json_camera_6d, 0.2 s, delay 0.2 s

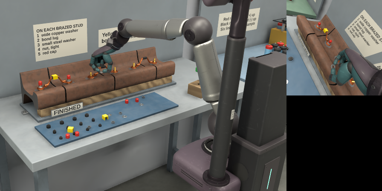R -182 -97 1643, -4 91 41, -92 -18 33, 7, tips 17 29 107, 19 57 108, 6 44 67, -10 42 60, -22 40 55. Base. Camera 1539, 4 -91 -41
{"arm": {"position": [-0.182, -0.097, 1.643], "rotation": [-0.379, 0.363, -0.851, -0.925, -0.184, 0.333], "gripper": 0.007, "thumb": [0.017, 0.029, 0.107], "index": [0.019, 0.057, 0.108], "middle": [0.006, 0.044, 0.067], "ring": [-0.010, 0.042, 0.060], "little": [-0.022, 0.040, 0.055]}, "base": [0.000, 0.000, 0.000]}

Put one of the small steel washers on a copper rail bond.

{"arm": {"position": [-0.233, -0.115, 1.705], "rotation": [-0.371, 0.372, -0.851, -0.928, -0.186, 0.323], "gripper": 0.003, "thumb": [0.017, 0.031, 0.106], "index": [0.019, 0.054, 0.106], "middle": [0.006, 0.044, 0.067], "ring": [-0.010, 0.042, 0.060], "little": [-0.022, 0.040, 0.055]}, "base": [0.000, 0.000, 0.000]}
